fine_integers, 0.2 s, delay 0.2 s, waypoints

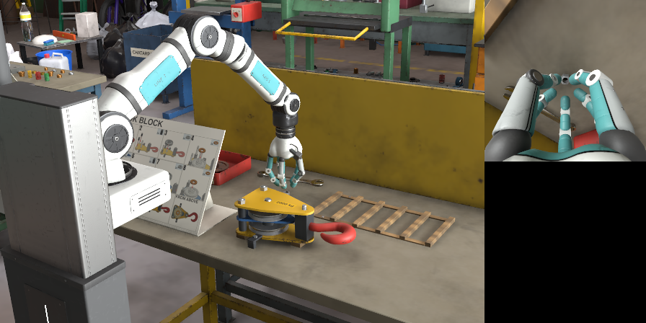R 677 -106 45, 0 1 -100, 0 100 1, 32, tips 0 -24 147, 23 -7 146, 14 19 147, -14 19 147, -23 -7 146. Base. Camera -907 -1144 833, 74 57 -35, 59 -80 -4
67712,-10574,4540,-28,-31387,-90,3164,0,-2381,14684,2288,-722,14638,1398,1921,14690,-1391,1943,14694,-2258,-736,14648,0,0,0

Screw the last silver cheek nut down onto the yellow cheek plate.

67600,-10517,3100,-67,-31397,-95,3213,0,-2416,14618,2238,-716,14629,1375,1887,14653,-1391,1889,14635,-2208,-724,14646,31,60,-4
